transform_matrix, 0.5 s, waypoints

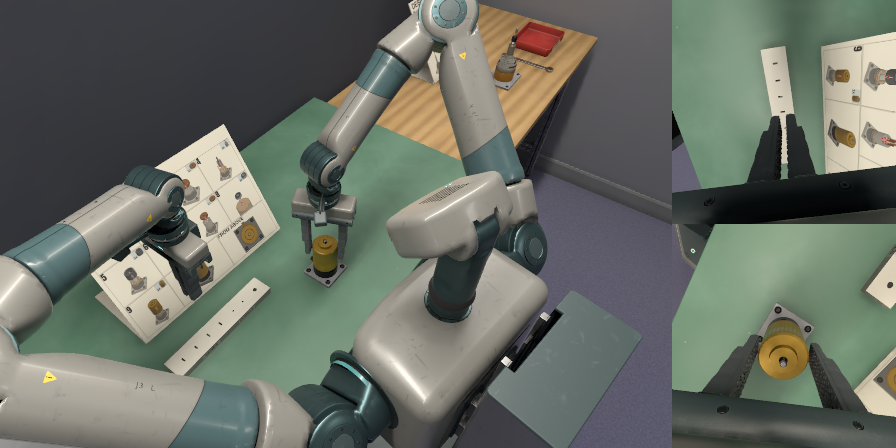R 406 -79 942, 0 0 -100, 83 56 0, 65. L 453 223 1037, 0 0 -100, 99 17 0, 7. Camera -106 389 1802, 48 -47 -74, -69 -72 1
right matrix: -0.559 0.829 -0.001 0.406 0.829 0.559 -0.001 -0.079 0.000 -0.001 -1.000 0.942; gripper: 0.065
left matrix: -0.170 0.985 -0.001 0.453 0.985 0.170 -0.003 0.223 -0.003 -0.001 -1.000 1.037; gripper: 0.007

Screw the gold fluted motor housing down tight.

right matrix: -0.985 -0.171 0.000 0.406 -0.171 0.985 -0.003 -0.080 0.001 -0.003 -1.000 0.940
left matrix: -0.170 0.985 -0.001 0.453 0.985 0.170 -0.001 0.222 -0.001 -0.001 -1.000 1.037; gripper: 0.009
